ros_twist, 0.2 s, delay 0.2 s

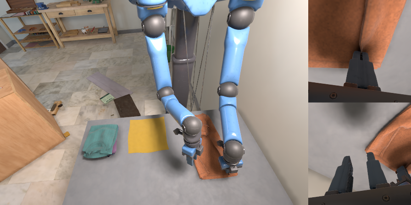R 589 -87 942, 24 7 -97, -74 66 -13, 28. L 614 111 825, 7 17 -98, -1 99 17, 2. Base. Camera 843 -241 1643, -68 -1 -73, 6 100 -6

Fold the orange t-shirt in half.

right_twist: {linear: {x: 0.000, y: 0.000, z: 0.000}, angular: {x: 0.00, y: 0.00, z: 0.00}}
right_gripper: {position: 0.028}
left_twist: {linear: {x: 0.004, y: -0.044, z: 0.022}, angular: {x: 0.00, y: 0.00, z: 0.00}}
left_gripper: {position: 0.000}
cmd_vel: {linear: {x: 0.000, y: 0.000}, angular: {z: 0.00}}
